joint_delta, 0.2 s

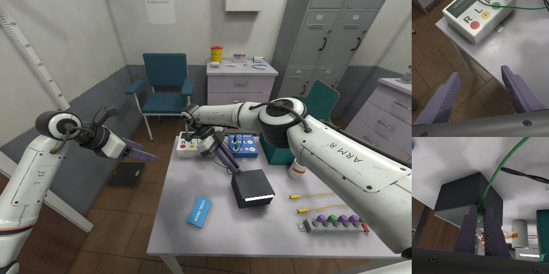R joints 87 4 -116 43 -79 114 -10, 473 -223 92, -49 -50 -71, 72 -69 -1, 12. L joints 45 20 -26 94 -126 91 -18, 579 91 153, 34 -48 -81, -82 -57 0, 70. Torso joints 375. Base. Camera 151 -22 553, 74 -20 -64, -26 -96 0

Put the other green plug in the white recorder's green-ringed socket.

R529520490566508477554488 L501500500502500501501500 B500500500
